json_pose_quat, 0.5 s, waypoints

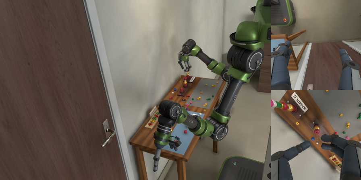R 604 -266 971, 0 1 -100, -86 52 0, 24, tips 0 -21 130, 12 20 131, -12 20 131. L 303 661 1036, 0 0 -100, 13 99 0, 126, tips 0 75 145, 12 -74 147, -12 -74 147. Base. Camera -116 1335 1880, 52 -68 -51, -83 -53 -15
{"right": {"position": [0.604, -0.266, 0.971], "rotation": [0.003, -0.491, 0.871, 0.001], "gripper": 0.024, "thumb": [0.000, -0.021, 0.130], "index": [0.012, 0.020, 0.131], "middle": [-0.012, 0.020, 0.131]}, "left": {"position": [0.303, 0.661, 1.036], "rotation": [0.002, 0.063, 0.998, -0.001], "gripper": 0.126, "thumb": [0.000, 0.075, 0.145], "index": [0.012, -0.074, 0.147], "middle": [-0.012, -0.074, 0.147]}, "base": [0.000, 0.000, 0.000]}

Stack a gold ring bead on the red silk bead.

{"right": {"position": [0.646, -0.307, 0.972], "rotation": [0.002, -0.360, 0.933, 0.001], "gripper": 0.018, "thumb": [0.000, -0.018, 0.128], "index": [0.012, 0.018, 0.130], "middle": [-0.012, 0.016, 0.130]}, "left": {"position": [0.303, 0.660, 1.036], "rotation": [0.002, 0.063, 0.998, 0.000]}}
